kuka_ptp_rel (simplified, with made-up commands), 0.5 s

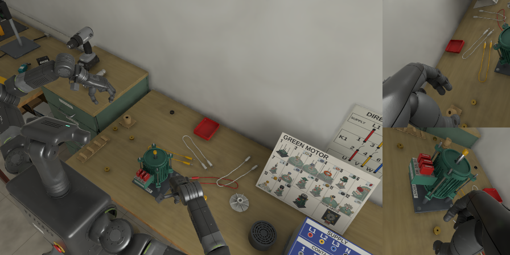R joints 110 84 -107 140 91 -51 5, 315 -209 169, -4 4 -100, 62 78 1, 22, tips 15 21 125, 15 73 126, 6 43 74, -10 40 66, -21 39 60. L joints 114 69 -77 114 101 -79 14, 419 249 352, 1 0 -100, -81 58 0, 42, tips 15 -18 124, 24 -75 125, 6 -76 126, -10 -40 66, -21 -39 59. Torso joints 262. Base. Camera -146 -537 1225, 57 34 -75, 56 -83 5

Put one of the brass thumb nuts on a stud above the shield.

R: PTP_REL {A1 -9.79, A2 -11.65, A3 -9.10, A4 -7.99, A5 -29.39, A6 11.30, A7 23.43}
R: GRIP(22.4)
L: PTP_REL {A1 0.10, A2 0.00, A3 0.06, A4 0.02, A5 0.05, A6 -0.09, A7 0.04}
L: GRIP(42.4)
